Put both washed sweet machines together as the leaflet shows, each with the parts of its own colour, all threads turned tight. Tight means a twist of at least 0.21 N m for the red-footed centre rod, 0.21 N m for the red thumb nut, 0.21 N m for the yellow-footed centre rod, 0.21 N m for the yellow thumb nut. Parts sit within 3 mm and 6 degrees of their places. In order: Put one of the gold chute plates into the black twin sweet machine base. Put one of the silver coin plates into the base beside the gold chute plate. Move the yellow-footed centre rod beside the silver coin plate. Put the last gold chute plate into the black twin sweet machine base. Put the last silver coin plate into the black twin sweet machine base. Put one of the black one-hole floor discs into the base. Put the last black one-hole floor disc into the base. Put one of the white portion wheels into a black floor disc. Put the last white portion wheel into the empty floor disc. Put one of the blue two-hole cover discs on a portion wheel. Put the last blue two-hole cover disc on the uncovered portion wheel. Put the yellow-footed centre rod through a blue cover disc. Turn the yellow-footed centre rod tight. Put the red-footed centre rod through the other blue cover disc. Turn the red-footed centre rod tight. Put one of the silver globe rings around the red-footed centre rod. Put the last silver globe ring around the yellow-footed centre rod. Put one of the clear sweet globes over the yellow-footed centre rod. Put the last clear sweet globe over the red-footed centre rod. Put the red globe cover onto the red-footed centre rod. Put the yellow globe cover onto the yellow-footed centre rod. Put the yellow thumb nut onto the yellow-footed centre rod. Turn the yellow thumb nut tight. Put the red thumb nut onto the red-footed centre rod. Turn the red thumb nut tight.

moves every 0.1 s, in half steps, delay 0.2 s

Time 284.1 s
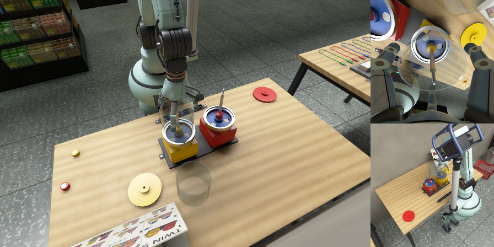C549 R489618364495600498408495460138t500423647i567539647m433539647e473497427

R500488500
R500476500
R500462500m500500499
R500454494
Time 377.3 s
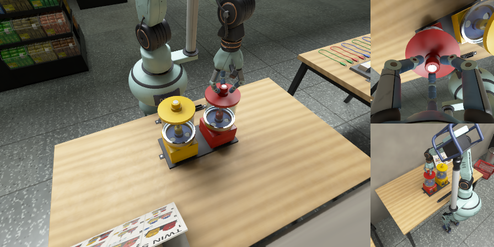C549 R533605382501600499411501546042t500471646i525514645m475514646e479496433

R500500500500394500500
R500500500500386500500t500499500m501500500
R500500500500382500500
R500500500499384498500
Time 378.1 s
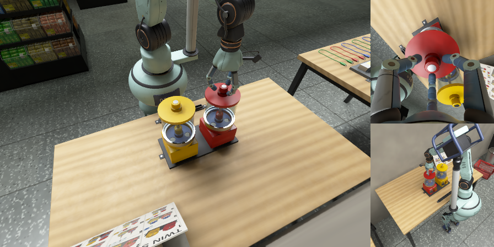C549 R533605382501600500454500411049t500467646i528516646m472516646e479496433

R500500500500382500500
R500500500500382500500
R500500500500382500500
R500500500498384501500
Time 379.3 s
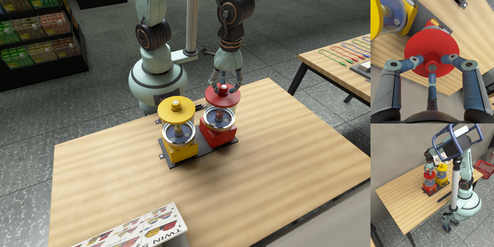C549 R533605382501600499582500557041t500472646i525514646m476514646e479496433

R500500500498384501500t500509498i489494496m511494496
R499498498498384501500t500495503i505502503m496504503
R500500500500388500500t500495502i504501502m497503502
R500500500500406500500t500506497i490492495m512495495
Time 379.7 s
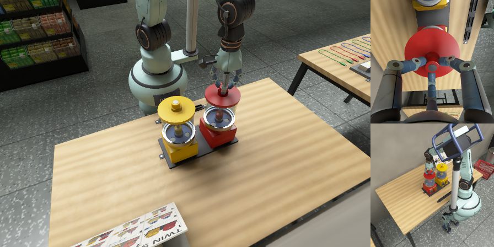C549 R533605382500600499508501600028t500478645i519512644m481510645e479496433

R500500500499434498500t500522490i473484484m528484484
R500500500499488498500t500529484i466480475m535480474
R499498498500542500500t500525486m533482475
R500498500501584502500
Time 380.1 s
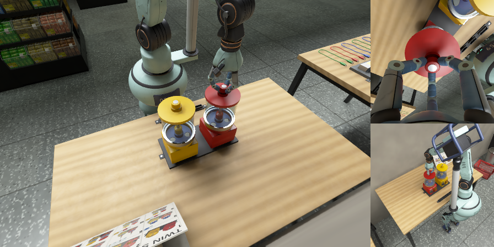C549 R533605382501600500451501587025t500479644i518511645m482509645e479496433

R500496500500608500500t500523487i468483477
R500496500502616499500
R500496500502618499500i467484476
R500496500502616499500
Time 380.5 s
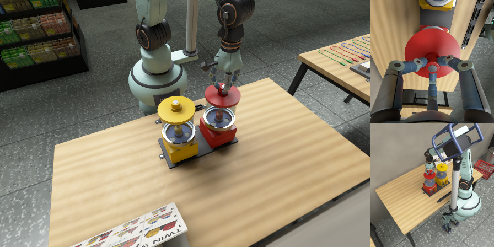C549 R533605382501600499514501599024t500480644i518509644m483511645e479496433

R500496500500616500500
R500496500500616500500
R502496499502618499500
R502496499502618499500i467485476m531480475
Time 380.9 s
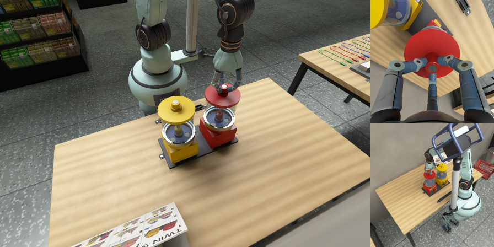C549 R533605382500600499586500551024t500480644i518509644m483511645e479496433

R502496499502618499500
R502496499500618500500
R499496498500618500500
R499496498499618498500i467486477m531480476
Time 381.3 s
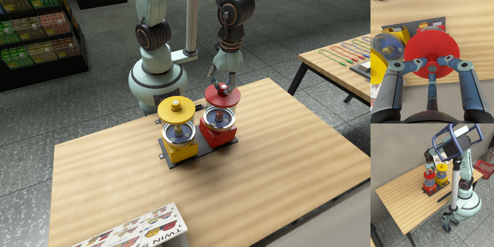C549 R533605382500600500597500476024t500480644i518509644m483510645e479496433

R501496498499616498500
R501496498502616499500
R499496498502620499500
R499496498500620500500
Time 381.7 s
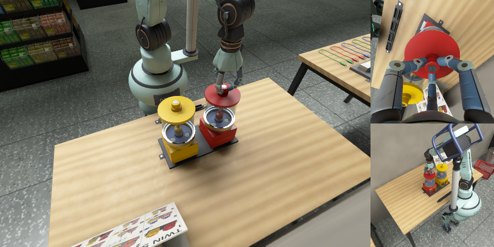C549 R533605382500600500533499406024t500480644i517509644m482510645e479496433

R499496498500616500500
R499496498500616500500
R499496498500618500500
R500496500500618500500
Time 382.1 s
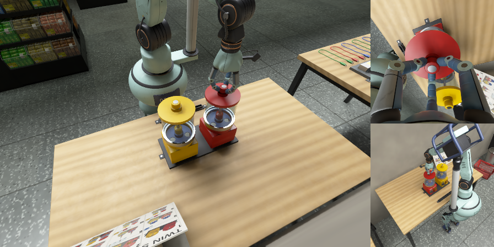C549 R533605382501600500447500415024t500480644i517509644m482509645e479496433

R498496501500620500500i468486477m533482475
R498496501500618500500
R500496500500614500500t500518491i475489485m526485483
R500496500500596500500t500506498i491496496m510494496
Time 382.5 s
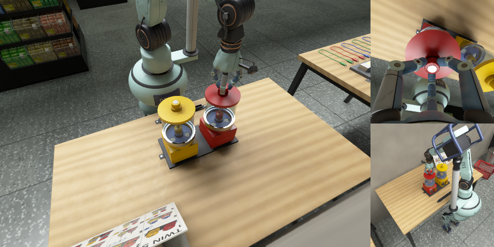C549 R533605382501600500403501477024t500480644i517510644m482509645e479496433

R500496500500572500500t500499500i501500500m499500500
R500496500500538500500
R500498500500514500500
hold
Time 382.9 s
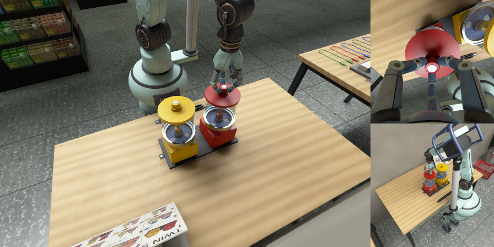C549 R533605382501600500413501549028t500478645i519510645m480511646e479496433

Ri498500499
Rt500495500i504503500m495501500
R500500500501496502500t500490501i507506500m492504500
R500500500501490502500t500489501i509506501m491505500
R500500500500468500500t500494501i506504501m495504500
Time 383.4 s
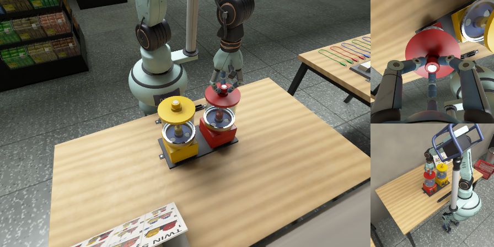C549 R533605382501600500414501552029t500478645i520511645m480511646e479496433

R500500500500444500500t500498501i503501501
R500500500500416500500m500501501
R500500500499394498500
R500500500499386498500
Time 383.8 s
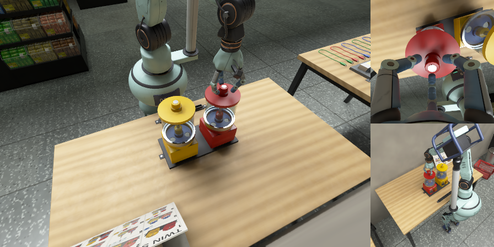C549 R533605382501600500407501536049t500467646i528516646m471516646e479496433

R500500500498384501500
R500500500498384501500
R500500500500384500500
R500500500500384500500
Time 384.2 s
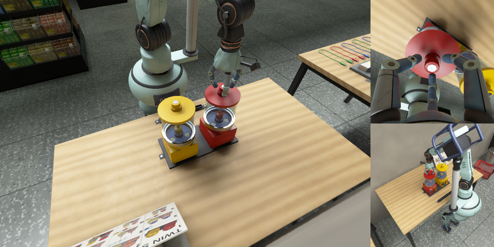C549 R533605382501600500414500449049t500467646i528516646m471517647e479496433

R500500500500382500500
R500500500500384500500
R500500500500382500500
R500500500500384500500
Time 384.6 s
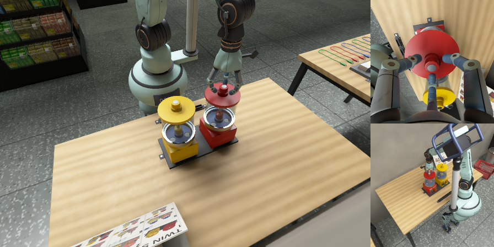C549 R533605382501600500485500401049t500467646i528516646m471517647e479496433

R500500500499384498500
R500500500498384499500
R500500500498384501500
R500500500498384501500
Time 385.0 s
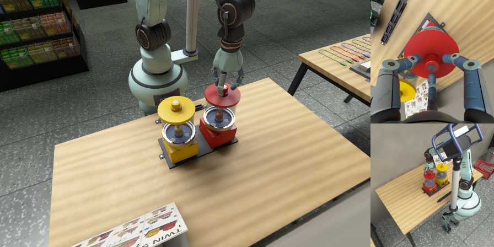C549 R533605382501600500567499426049t500467646i528516646m471517647e479496433

R500500500500384500500t500504500i496498500m505497499
R500500500500384500500m505497499
R500500500498382501500t500504500m504497500
R500500500498382501500t500503499i496498499m504498499
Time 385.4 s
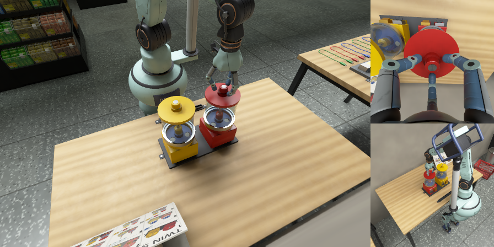C549 R533605382501600500600499504048t500468646i528516646m472516647e479496433

R500500500498382501500t500511496i486492494m514492494
R500500500500384500500t500503500i496497499m505498499
R500498500500386500500t500508498i489494496m511494496
R499498498498382501500t500495502i504502502m496504502
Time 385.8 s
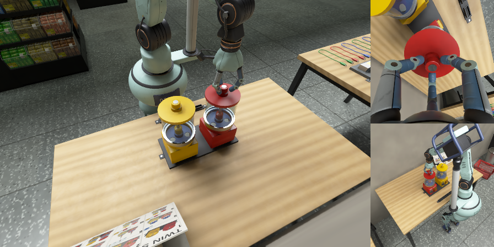C549 R533605382501600499559500581033t500475645i521512645m480512645e479496433

R500500500498386501500t500497502i503501502m498502502
R500500500500406500500t500508497i489492495m512494495
R500500500500432500500t500522490i474484484m527485484
R499500498500488500500t500528484i466480475m534480474
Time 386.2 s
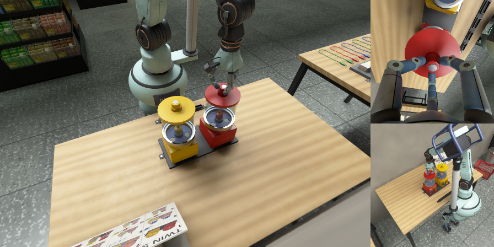C549 R533605382500600499477501597033t500475646i521513646m479512646e479496433

R499498498500542500500t500525486m533482475
R499496498500584500500i469481476m533483476
R499496498500608500500
R499496498500618500500
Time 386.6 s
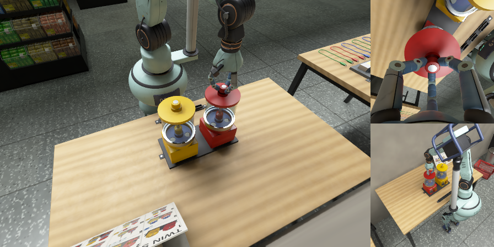C549 R533605382500600500463500593024t500480644i517511645m482509644e479496433

R499496498500620500500
R498496499500618500500
R498496501500618500500
R500496500501620502500
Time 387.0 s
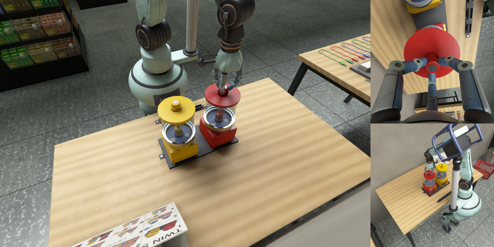C549 R533605382501600500546500589024t500480644i518511645m483510644e479496433

R500496500502618501500
R498496501502616499500
R498496501500618500500
R500496500501618502500
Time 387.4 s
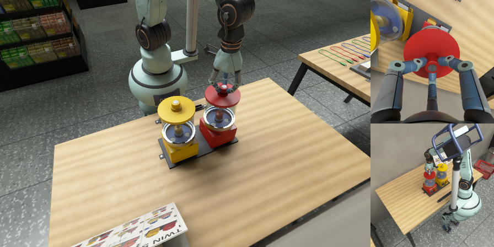C549 R533605382501600500598499520024t500480645i518510645m483510644e479496433

R500496500502616499500i468482476m531483477
R500496500502616499500
R501496502502618499500
R502496499502618499500
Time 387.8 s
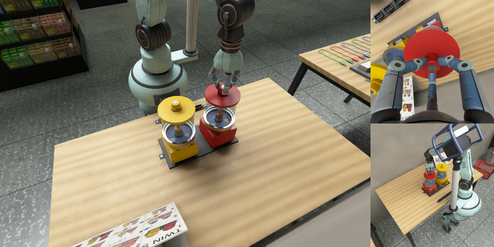C549 R533605382500600499584499446024t500480645i518510645m483510644e479496433

R502496499502618499500
R502496499500618500500
R502496499500618500500
R502496499499618498500
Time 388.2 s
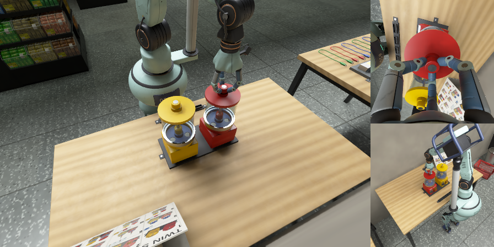C549 R533605382501600500500500400024t500480645i517510645m483510644e479496433

R502496499501618498500
R502496499502618499500
R501496498500620500500
R501496498500620500500
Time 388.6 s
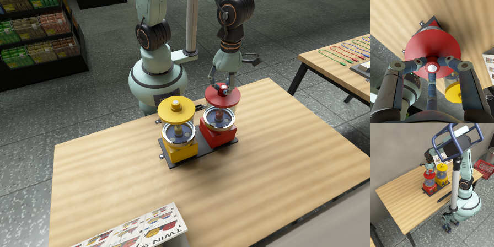C549 R533605382501600500423500437024t500480645i517511645m483510644e479496433

R501496498499614498500t500519490i475486484m524486485
R501496498499594498500t500507497i491495496m509495496
R501496498500570500500t500499500i501500500m499500500
R499496498500538500500t500499500i501500500
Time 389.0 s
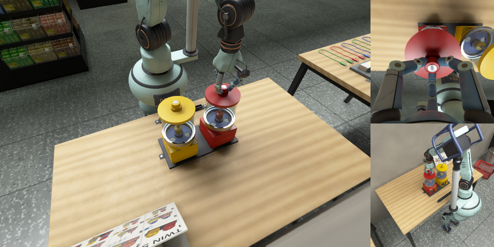C549 R533606382500600500401500510024t500480645i517511645m483510644e479496433

R499498498500514500500m501500499
Rm502499499
hold
Rt500494500i504502500m497502500
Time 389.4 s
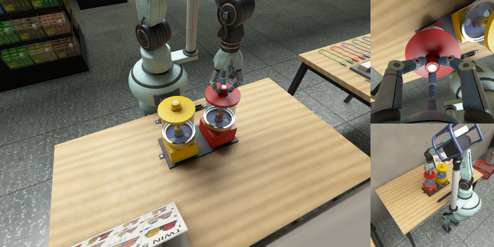C549 R533605382501600500414501552029t500478645i519512646m480512645e479496433

R500500500500496500500t500490500i508504500m493504500
R500500500500490500500t500491501i509504501m492505501
R500500500500470500500i506503501m494503501
R500500500498444501500
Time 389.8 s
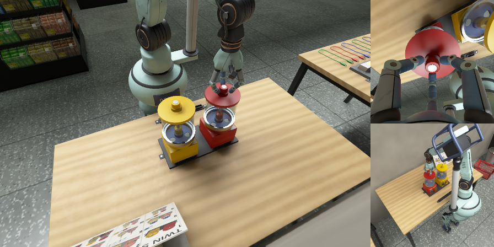C549 R533605382501600500413501550041t500471645i524514646m476514645e479496433

R500500500498416501500
R500500500500394500500
R500500500500384500500
R500500500500384500500
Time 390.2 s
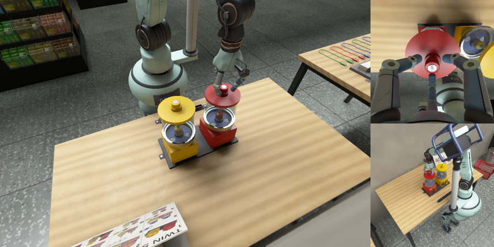C549 R533605382500600499401500513049t500468646i528516646m472516646e479496433

R500500500500384500500
R500500500499384498500
R500500500499382498500
R500500500500384500500
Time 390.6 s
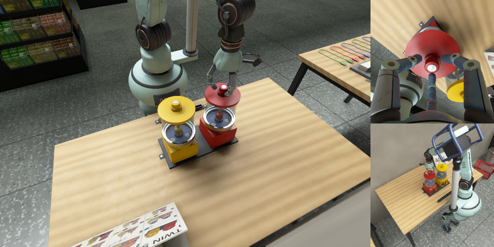C549 R533605382500600500435500424049t500468646i528516646m472516646e479496433

R500500500498384501500
R500500500498382501500
R500500500500384500500
R500500500500382500500
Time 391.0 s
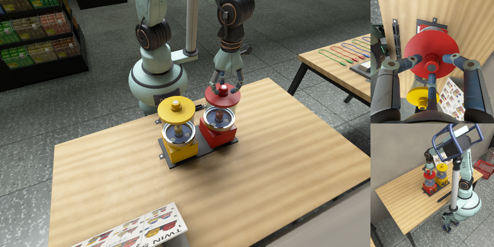C549 R533605382501600499518499402049t500468646i528516646m472516646e479496433

R500500500500382500500
R500500500498384501500
R500500500498384501500
R500500500500384500500t500504500i496498500m504498500
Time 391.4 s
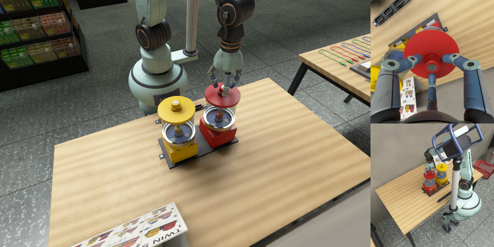C549 R533605382501600500588499452049t500468646i528516646m472516646e479496433

R500500500500382500500
R500500500498384501500i496498500
R500500500498384501500t500502500i496497499m504498499
R500500500500382500500t500511496i486492494m514492494
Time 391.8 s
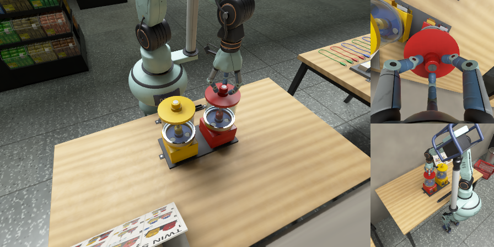C549 R533605382501600500593499537042t500471646i525515646m475515646e479496433

R500500500500382500500t500503500i495497499m504497499
R500500500498384501500t500509497i488493495m511493495
R499498498498384501500t500495503i505502503m495504503
R499500498500386500500t500496502i504500502m497504503
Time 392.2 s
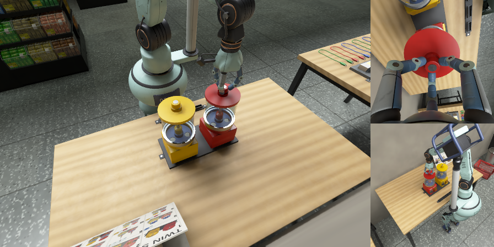C549 R533605382501600500530500595029t500477645i519512645m480510644e479496433

R499500498500406500500t500507498i490492495m511495496
R500500500500434500500t500522489i473483483m527485484
R501500502499488498500t500529484i465480474m535480474
R500498500499542498500
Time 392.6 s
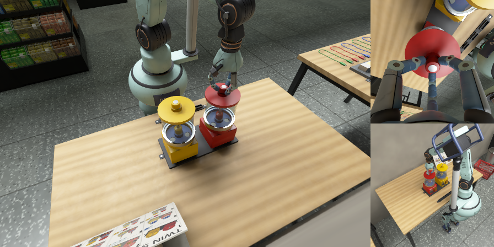C549 R533605382500600500456500590027t500479645i519511645m481511646e479496433

R500496500500582500500m532483476
R500496500502606501500
R500496500502616499500
R500496500500620500500
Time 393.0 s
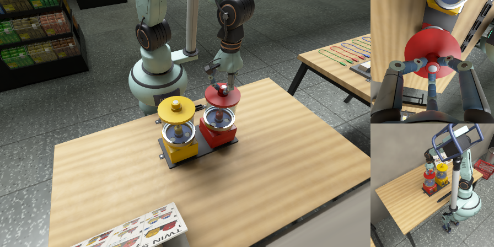C549 R533606382501600499491501600024t500481644i518510645m482509645e479496433

R500496500500616500500
R500496500502616499500
R500496500502618499500
R500496500502618499500
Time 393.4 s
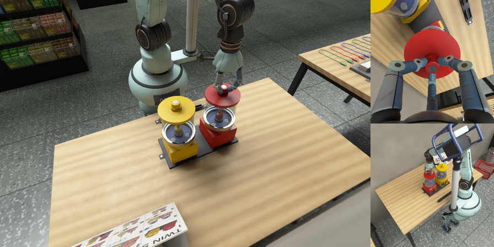C549 R533606382501600499572500569023t500481644i518510645m483509645e479496433

R502496499500618500500
R502496499500618500500
R502496499502618499500
R502496499501618498500
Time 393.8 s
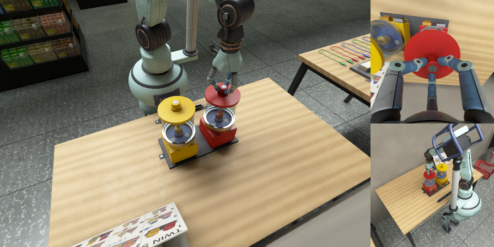C549 R533606382500600499599500487023t500480644i518510645m483509645e479496433

R502496499500616500500t500524487m532485477
R502494499500616500500
R501496498500618500500
R501496498499618498500
